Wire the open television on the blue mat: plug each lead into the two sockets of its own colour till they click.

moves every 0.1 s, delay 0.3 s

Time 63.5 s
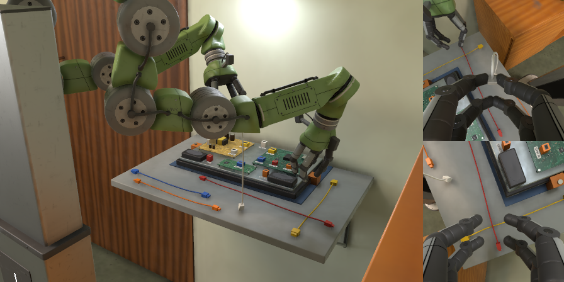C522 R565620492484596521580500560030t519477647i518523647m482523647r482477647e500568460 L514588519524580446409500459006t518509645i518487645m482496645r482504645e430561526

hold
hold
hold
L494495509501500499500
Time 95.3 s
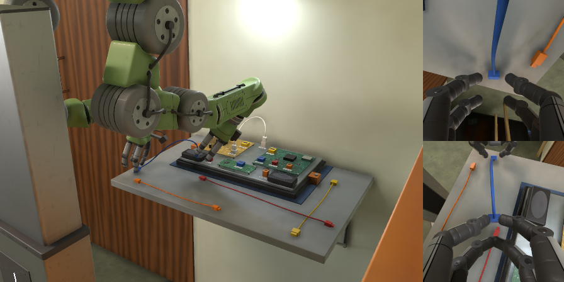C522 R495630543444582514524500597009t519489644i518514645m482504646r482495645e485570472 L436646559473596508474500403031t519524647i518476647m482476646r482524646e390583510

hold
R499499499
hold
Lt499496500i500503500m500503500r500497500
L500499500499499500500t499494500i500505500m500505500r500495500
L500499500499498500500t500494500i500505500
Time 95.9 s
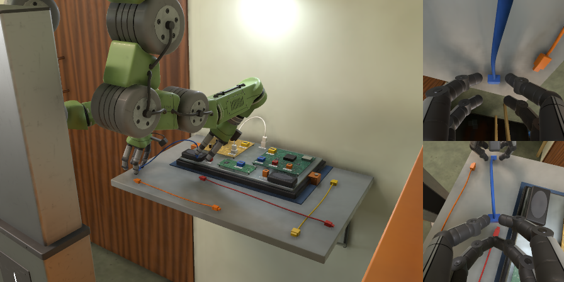C522 R495630543444582514524500597009t519489644i518514645m482504646r482495645e485570472 L436648559473596507474500403031t519524647i518476647m482476646r482524646e390584510

Rt500537473i500447450 Lt500494500i500505500m500505500r500495500
Lt500494500i500505500m500505500r500495500
Lt500494500i500505500m500505500r500495500
Lt500494500i500505500m500505500r500495500
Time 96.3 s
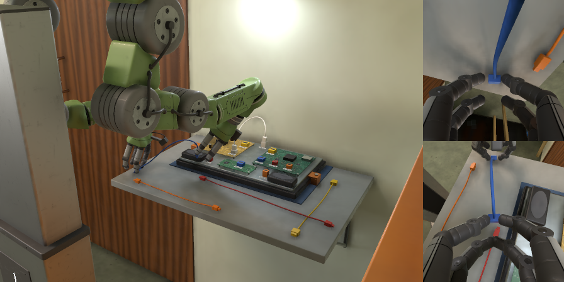C522 R495630543444582514524500597009t519489644i518514645m482504646r482495645e485570472 L436647559473596506476500403021t518518647i518481647m482481646r482519646e390584510

L499499499t500500499i500500499m500505500r500495500
Lm500505500r500495500
L499500499i500501499m500505500r500495500
Li500501500m500505500r500495500
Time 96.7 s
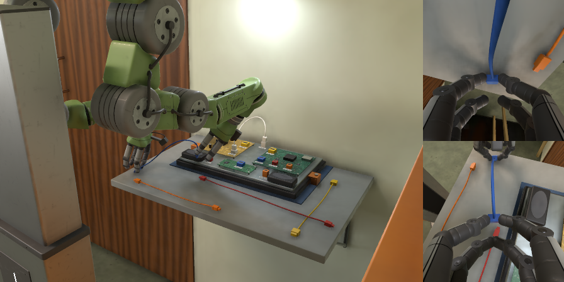C522 R495630543444582514524500597009t519489644i518514645m482504646r482495645e485570472 L436647559473596506476500403014t518513648i518483648m482486647r482514647e390584510

Lm500505500r500495500
Lm500501500r500499500
Lt500483492i500526488m500523486r500477486
Lt500467480i500546468m500542465r500458465
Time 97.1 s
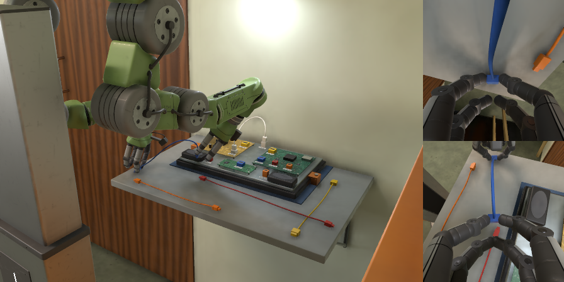C522 R495630543444582514524500597009t519489644i518514645m482504646r482495645e485570472 L436647559473596506476500403016t518514646i518482647m482492647r482508647e390584510

Lt500459468i500554450m500550447r500450447
Li500553452m500549449r500451449
R499496499500503500500 L501493501500503498500
R499490499499509499500e494502491 L503484503500509496500t500461470
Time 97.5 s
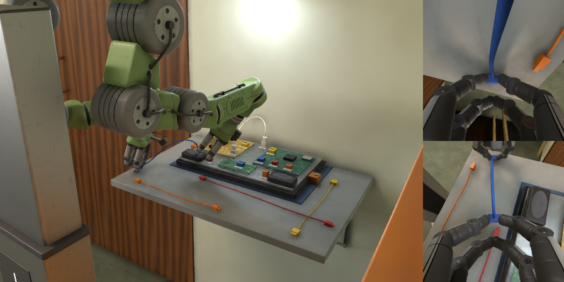C522 R495630543444582514524500597009t519489644i518514645m482504646r482495645e485570472 L436647559473596506476500403010t518512645i518486646m482495645r482505645e390584510

R498486498499515498500 L506477506498515493500t500462471i500554452
R496485498499520498500 L509475510496521491500
R495486499499523498500 L513476513495524490500
R495490499499524498500 L515481514495524490500
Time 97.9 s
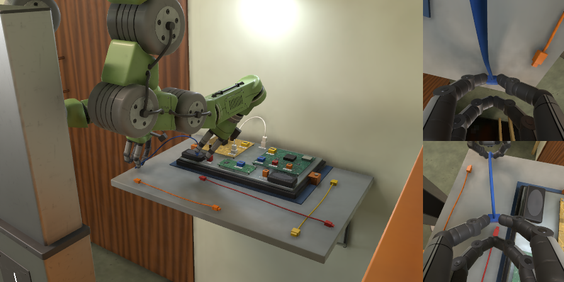C522 R495628543447583518533501594009t519489644i518514645m482504646r482495645e483570470 L438643560478597508467500405009t518510644i518485645m482496644r482504644e389584510

R495493500499524498500 L516484515494524491500
R495495501499524499500 L517487516492524492500
R494497501499524499500 L519489516492524493500
R494498501498524499500 L519490516491524493500
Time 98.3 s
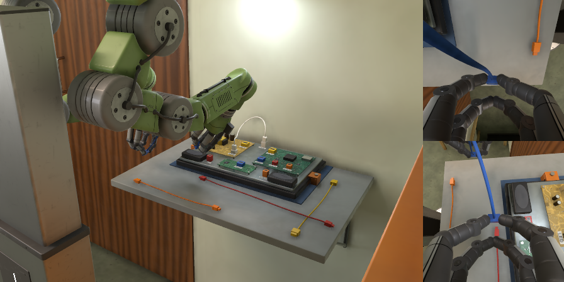C522 R494623543459585533563500578009t519489644i518514645m482504646r482495645e476570460 L444634565495600505437501422009t518510644i518485645m482496644r482504644e390583510

R493498502498524499500 L520490516491524494500
R492498503498524499500 L521491516490524494500
R492499503498524499500 L522492516490524495500
R493499503498524499500 L522492516490524497500
